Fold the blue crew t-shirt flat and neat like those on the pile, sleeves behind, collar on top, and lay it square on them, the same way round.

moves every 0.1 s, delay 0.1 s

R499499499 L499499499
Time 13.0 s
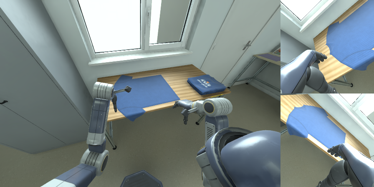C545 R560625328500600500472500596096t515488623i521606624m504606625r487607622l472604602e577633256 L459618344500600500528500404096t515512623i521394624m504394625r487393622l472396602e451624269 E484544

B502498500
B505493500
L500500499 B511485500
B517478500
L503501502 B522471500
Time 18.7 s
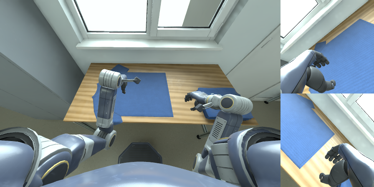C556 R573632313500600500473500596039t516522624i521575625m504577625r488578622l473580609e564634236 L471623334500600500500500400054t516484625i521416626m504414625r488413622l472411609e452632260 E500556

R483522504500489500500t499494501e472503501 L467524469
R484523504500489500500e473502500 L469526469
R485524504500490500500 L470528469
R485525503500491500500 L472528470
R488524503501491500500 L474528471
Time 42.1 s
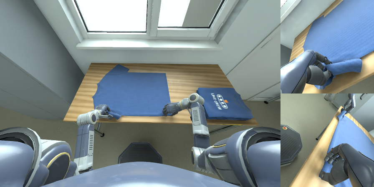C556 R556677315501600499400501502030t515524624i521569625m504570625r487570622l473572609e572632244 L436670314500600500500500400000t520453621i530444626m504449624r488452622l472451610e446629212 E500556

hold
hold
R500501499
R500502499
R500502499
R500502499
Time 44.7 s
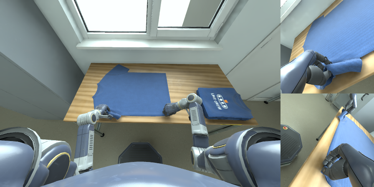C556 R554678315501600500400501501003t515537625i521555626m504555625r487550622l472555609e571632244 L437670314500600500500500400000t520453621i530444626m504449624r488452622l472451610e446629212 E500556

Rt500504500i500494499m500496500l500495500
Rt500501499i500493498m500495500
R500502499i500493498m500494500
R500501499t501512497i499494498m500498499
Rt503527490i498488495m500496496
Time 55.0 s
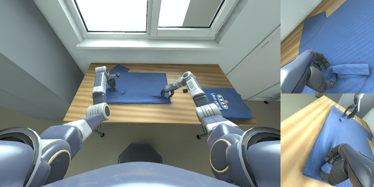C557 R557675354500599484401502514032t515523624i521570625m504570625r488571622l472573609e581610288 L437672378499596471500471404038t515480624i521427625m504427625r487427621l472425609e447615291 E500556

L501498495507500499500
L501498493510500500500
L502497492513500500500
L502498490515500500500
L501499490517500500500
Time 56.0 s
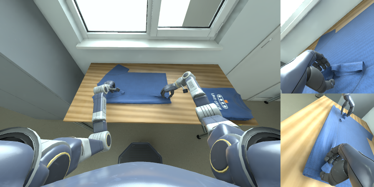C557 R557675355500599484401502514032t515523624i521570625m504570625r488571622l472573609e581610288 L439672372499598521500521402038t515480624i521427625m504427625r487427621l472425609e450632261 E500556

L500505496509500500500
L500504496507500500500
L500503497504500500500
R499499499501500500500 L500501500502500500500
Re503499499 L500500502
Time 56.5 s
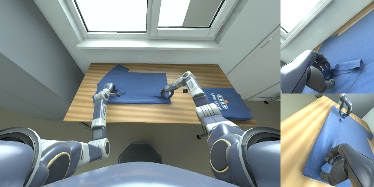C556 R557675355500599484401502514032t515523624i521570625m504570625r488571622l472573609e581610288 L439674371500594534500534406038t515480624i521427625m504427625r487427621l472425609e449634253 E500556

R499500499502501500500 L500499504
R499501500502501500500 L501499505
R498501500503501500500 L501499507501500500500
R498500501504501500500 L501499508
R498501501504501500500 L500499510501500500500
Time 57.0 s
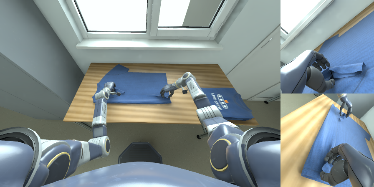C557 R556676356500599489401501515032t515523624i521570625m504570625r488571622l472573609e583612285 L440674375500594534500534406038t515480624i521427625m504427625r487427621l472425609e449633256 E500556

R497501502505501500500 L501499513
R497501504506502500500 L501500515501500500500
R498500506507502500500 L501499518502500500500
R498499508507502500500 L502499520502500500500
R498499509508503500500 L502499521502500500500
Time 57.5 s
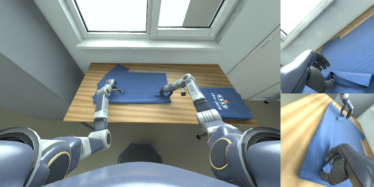C557 R555676359500600501402499519032t515523624i521570625m504570625r488571622l472573609e582615282 L441674385500593537500537407038t515480624i521427625m504427625r487427621l472425609e449631265 E500556

R498499511509503500500 L501499522502500500500
R499500511508503500500 L501499523502500500500
R499499510507504500500 L502499522502500500500
R499497509506504500500 L502498521502500500500
R500494507504505501500 L501497518
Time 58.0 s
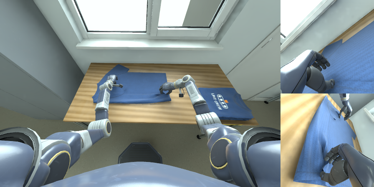C557 R554676365500599514403497525032t515523624i521570625m504570625r488571622l472573609e582617280 L441674397500592539499539408038t515480624i521427625m504427625r487427621l472425609e449627275 E500556

R500491506503506501500 L501496514
R500490505503506501500 L501492511
R500489504503505501500 L501488509
R501490502502505501500 L501488506
R500491501501504501500 L500489504
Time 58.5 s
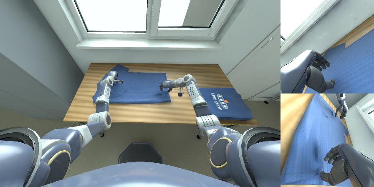C557 R555671369500598520406493534032t515523624i521570625m504570625r488571622l472573609e582618277 L442670404500592540499540408038t515480624i521427625m504427625r487427621l472425609e448622283 E500556

R500492501501503501500 L500489504
R500494501501503500500 L500491503
R500495500500502500500 L500494501
R500496500500502500500 L500495500
R500497500
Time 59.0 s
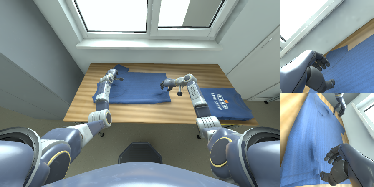C557 R555668370500598521409492540032t515523624i521570625m504570625r488571622l472573609e582619276 L442666406500592540500540408038t515480624i521427625m504427625r487427621l472425609e449620285 E500556

L500498499
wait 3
R500498499 L500498499
Re503500502 Le504501502
Re504503502 Le505505502
Re503507502 Le503509501
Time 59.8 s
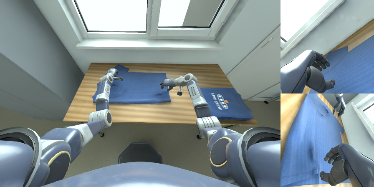C557 R555667370500598521409492540032t515523624i521570625m504570625r488571622l472573609e583619276 L442664407500592540500540408038t515480624i521427625m504427625r487427621l472425609e450621285 E500556

Re503510502 Le502512501
Re503512503 Le502514501
Re503513503 Le502515501
R499498499e503514504 Le502516502
Re504515504 Le502517502
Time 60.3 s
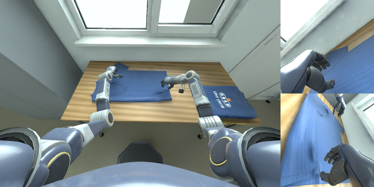C557 R555659370500598521409492540032t515523624i521570625m504570625r488571622l472573609e584618276 L442656407500592540500540408038t515480624i521427625m504427625r487427621l472425609e451621285 E500556

Re504515505 Le502518503
Re504515505 Le501518504
Re504515505 Le501517504
Re504514505 Le501517504
Re504514506 Le501516505
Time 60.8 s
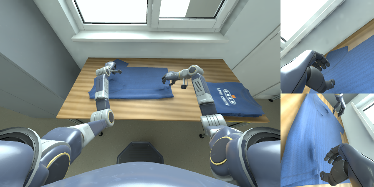C557 R555648370500598521409492540032t515523624i521570625m504570625r488571622l472573609e586615278 L442646407500592540500540408038t515480624i521427625m504427625r487427621l472425609e452619286 E500556

Re503513506 Le501515505
R500499499e503511505 Le501513504
Re503509505 Le501511504
Re502507504 Le500509504
Re501506504 L499500499e500507503
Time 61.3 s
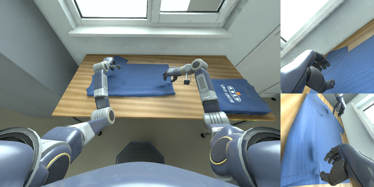C557 R555639370500598521409492540032t515523624i521570625m504570625r488571622l472573609e588613280 L442636407500592540500540408038t515480624i521427625m504427625r487427621l472425609e453618288 E500556

R499500499 L499500499e500504503
Le500502502
hold
hold
hold
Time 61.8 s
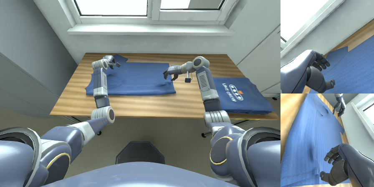C557 R555635370500598521409492540032t515523624i521570625m504570625r488571622l472573609e589612281 L442633407500592540500540408038t515480624i521427625m504427625r487427621l472425609e453617288 E500556

B504500500
B513500500
B523500500
B532500500
B540500500
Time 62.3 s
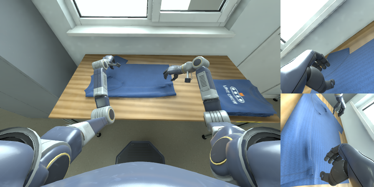C556 R555635371500598521409492540032t515523624i521570625m504570625r488571622l472573609e589612280 L442633408500592540500540408038t515480624i521427625m504427625r487427621l472425609e453617288 E500556

B546500501
B549500501
B550500500
B548500500
B545500500
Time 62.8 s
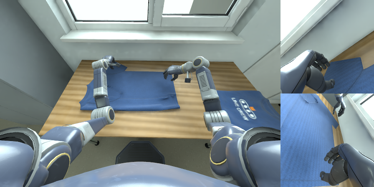C557 R555636370500598521409492540032t515523624i521570625m504570625r488571622l472573609e589612280 L442633407500592540500540408038t515480624i521427625m504427625r487427621l472425609e453617288 E500556

B539500500
B532500500
B523500500
B513500500
hold
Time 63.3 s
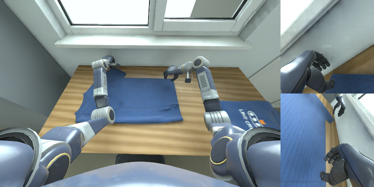C557 R555636370500598520409492540032t515523624i521570625m504570625r488571622l472573609e589612279 L442633406500592540499540408038t515480624i521427625m504427625r487427621l472425609e453617287 E500556

hold
hold
hold
hold
hold
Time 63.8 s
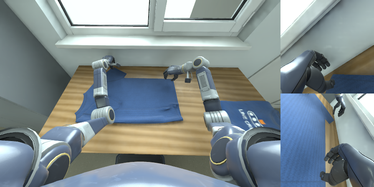C556 R555635371500598521409492540032t515523624i521570625m504570625r488571622l472573609e589612281 L442633407500592540500540408038t515480624i521427625m504427625r487427621l472425609e453617289 E500556

hold
hold
hold
hold
R500500500500499500500t500501500i500501500r500498500l500498500 L500500499499501500500t500495500i500505500m500505500r500505500l500505500
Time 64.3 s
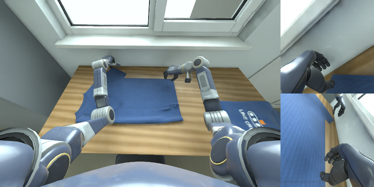C557 R555635371500598521409492540032t515523624i521570625m504570625r488571622l472573609e589612281 L442633407500592540500540408038t515480624i521427625m504427625r487427621l472425609e453617289 E500556

R500501501501498500500t500507499i500498500m500499500 L499501499498502500500
R501502501501497500500t500502500i500499500m500498500 L499502499497503501500i500505500m500505500r500505500l500505500
R502503501501496499500t500506499i500497500 L499503499496505501500t500497500i500503500m500503500r500503500
R503504503502494499500t500498500i500500501 L499505499495507501500t500493499i500504499
R503505504503492500500 L499508499493508501500t500498500i500501500
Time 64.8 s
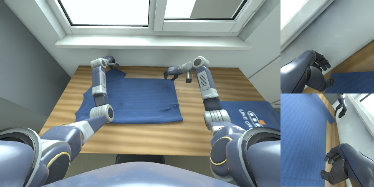C557 R556637372499597523406492533025t515528624i521568625m504568625r488569622l472571609e589610282 L442635406501594534491534406025t515473624i521434625m504433625r487433621l472431609e451615291 E500556

R504507505503491499500 L500509500491510502500t500494499i500504499m500502499
R505508506503490499500t500499501 L499509500490511502500t501487496i500508498m500505498
R506508507503489499500 L499509499490511502500t500502500i500499500m499500500
R505508506503489499500 L499510498491511502500t500506502i500496501m500498501
R504507505503490499500 L499509498492511502500
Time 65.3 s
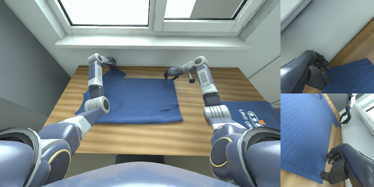C557 R558641376496596527402492516028t515525625i521569626m504568625r488569622l472571609e588608285 L442640406502599517473517405016t516467623i521437624m504435624r487433621l472431609e447609298 E500556

R504506504502492499500 L500507499492510502500
R503504503502494499500 L500505499493507501500t500501500
R503503502501495500500 L500504499495505501500
R502502501501496500500 L500503498497503501500
R501501501 L500501498499502500500
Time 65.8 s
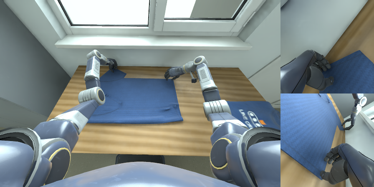C557 R560644378493595529400492502028t515526625i521569626m504568625r488569622l472571609e588604290 L442644405501600504459504409024t515473624i521434625m504434625r487433621l472431609e442599304 E500556

hold
R500500499500500500500 L499500499500501500500
hold
L500499499500500500500
hold
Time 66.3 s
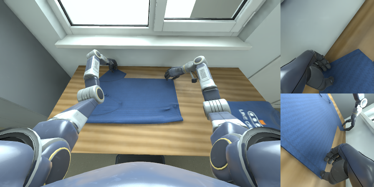C557 R561645379493595530400492501028t515526625i521569626m504568625r488569622l472571609e587603291 L442645405501600503457503410024t515473624i521434625m504434625r487433621l472431609e441597306 E500556

L500500498
R499501499t500499499 L500501498
L500501498
R499501499 L500502499
L500503499
R500502500
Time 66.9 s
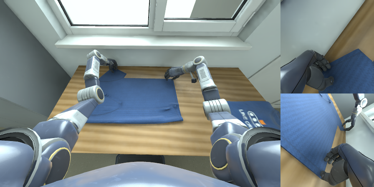C557 R560645379493595530400492501028t515525624i521569626m504568625r488569622l472571609e587603291 L442646406501600503457503410024t515473624i521434625m504434625r487433621l472431609e441597306 E500556

Rt500500501
Rt500499501i500500499 L500502499
hold
Rt500499501 L500501498
hold
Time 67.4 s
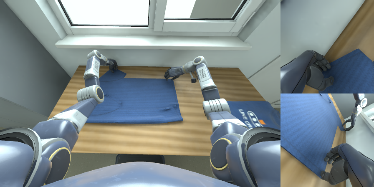C556 R560645379493595530400493501028t514526624i521568625m504568625r488569622l472571609e587603292 L442646406501600503457503410024t515472624i521434625m504434625r487433621l472431609e441597306 E500556

hold
R500503499
Rt501498500
Rt501504500i500497500m500496500r500495500l500496500 Lt500497500i500503500m500504500r500504500l500504500
R499503499t501505500l500495500 L500501498t500496500i500504500r500505500l500505500
R497502499i500497500m500495500r500494500l500495500 L499501497t500496500i500504500m500505500r500505500l500505500
R496502499t501505500i500497500m500495500r500494500l500495500 L499501497t500496500i500505500m500505500r500505500l500505500
R496503499t502504500i500497500m500495500r500494500l500496500 L499502497t500496500i500505500m500505500r500505500l500505500
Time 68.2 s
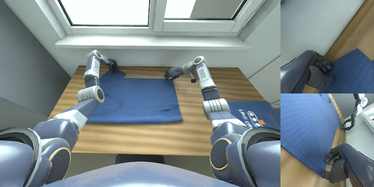C556 R560645379493595530400493501020t513530624i521566625m504564625r488564622l472566609e587603292 L442646405501600503457503410017t515470624i521438625m504438625r487438622l472436609e441598306 E500556

R496502499t502505500i500496500m500495500r500494500l500496500 L499502496t500496500i500505500m500505500r500505500l501505500
R496501498t502505500i500496500m500495500r500494500l500496500 L499502496t500496500i500505500m500505500r500505500l501505500
Rt502505500i500496500m500495500r500494500l500496500 L499502496t500496500i500505500m500505500r500505500l500505500
R497502499t502505500i500496500m500495500r500494500l500496500 L499503496t500495500i500505500m500505500r500505500l500505500
Rt501505500i500496500m500495500r500494499l501496500 Lt500495500i500506500m500505500r500505500l500505500
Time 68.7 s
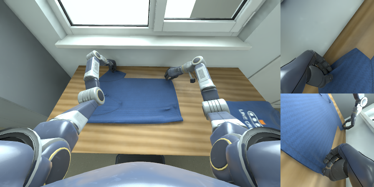C556 R559646379493595530400493501007t514536624i521560625m504555625r488553622l472559609e586603291 L441646404501600503457504410003t515464624i521446626m504446625r487447622l472444609e442600304 E500556

Rt501505500i500496500m500495500r500495499l501496500 Lt500495500i500506499m500505500r500505500l500505500
Rt501505500i500495500m500495500l500496500 Lt500494500i500506499m500506500r500504500l500505500
Rt501506500i500495500m500495500l500496500 Lt501491497i499505498m500503498
Rt501506500i500494500l500496500 Lt502476491i498513495m500506497
R500502499t501506499i500492499l500496500 Lt504463482i497520491m501510494
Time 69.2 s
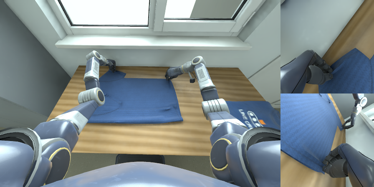C556 R558645379493595530400492501000t514541625i521557626m504549626r488547621l472553609e586603292 L441645404501600504457504410000t515463626i521449626m504450626r487452622l472451609e442600305 E500556

Rt501510496i499493497m501496498 L499503498t505459479i498522489m501511494
Rt503526490i498484494m501492496
Rt505538482i498478490m501489494
Rt506541479i498475489m501489493
hold
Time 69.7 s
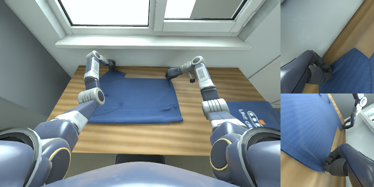C556 R558645379493595530400492501000t514543625i520555627m505547626r488547621l472549609e586603292 L441645404501600503457504410000t515461625i521448626m506450626r487453622l472452609e442600305 E500556

R499502498
hold
hold
hold
R499501498500499499500 L500500497
R499500497500499498500 L500497496500499500500
